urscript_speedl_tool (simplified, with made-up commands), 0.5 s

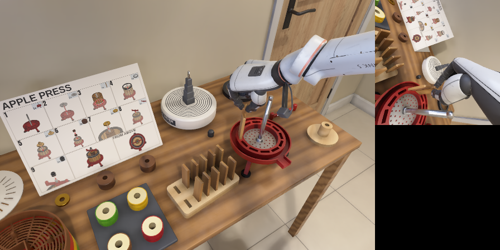R 179 520 631, 14 93 35, -87 -5 50, 0, tips 22 54 176, 23 78 178, 9 64 89, -14 62 80, -31 60 72. Base. Camera 711, 0 69 72, 100 0 0

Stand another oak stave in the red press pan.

speedl(in_tool([0.008, -0.001, 0.020, 0.00, 0.00, 0.00]), a=5)
rq_move(255)
set_thumb([0.000, 0.000, 0.000])
set_index([0.000, 0.000, 0.000])
set_middle([0.000, 0.000, 0.000])
set_ring([0.000, 0.000, 0.000])
set_little([0.000, 0.000, 0.000])
set_base([0.000, 0.000, 0.000])
